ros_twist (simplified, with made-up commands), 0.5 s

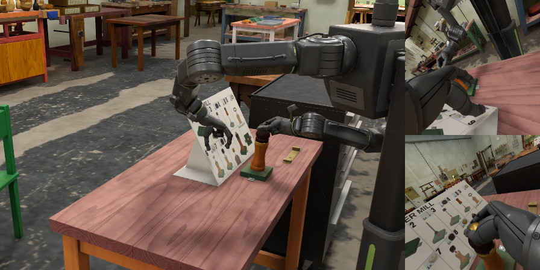R 402 103 177, 62 69 -38, 75 -66 1, 0, tips 16 30 102, 15 40 101, 5 40 52, -9 37 48, -18 35 43. L 384 300 152, -10 -8 -99, 38 92 -11, 50, tips 12 -8 105, 20 -70 105, 5 -71 105, -8 -34 56, -18 -33 51. Base. Camera -707 1139 690, 77 -54 -34, -57 -82 4

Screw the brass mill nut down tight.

right_twist: {linear: {x: -0.001, y: -0.002, z: 0.000}, angular: {x: 0.00, y: 0.00, z: -0.30}}
right_gripper: {position: 0.000}
right_thumb: {thumb_x: 0.000, thumb_y: 0.000, thumb_z: 0.000}
right_index: {index_x: 0.000, index_y: 0.003, index_z: 0.003}
right_middle: {middle_x: 0.000, middle_y: 0.000, middle_z: 0.000}
right_ring: {ring_x: 0.000, ring_y: 0.000, ring_z: 0.000}
right_little: {little_x: 0.000, little_y: 0.000, little_z: 0.000}
left_twist: {linear: {x: 0.000, y: 0.000, z: 0.000}, angular: {x: 0.00, y: 0.00, z: 0.00}}
left_gripper: {position: 0.050}
left_thumb: {thumb_x: 0.000, thumb_y: 0.000, thumb_z: 0.000}
left_index: {index_x: 0.000, index_y: 0.000, index_z: 0.000}
left_middle: {middle_x: 0.000, middle_y: 0.000, middle_z: 0.000}
left_ring: {ring_x: 0.000, ring_y: 0.000, ring_z: 0.000}
left_little: {little_x: 0.000, little_y: 0.000, little_z: 0.000}
cmd_vel: {linear: {x: 0.000, y: 0.000}, angular: {z: 0.000}}
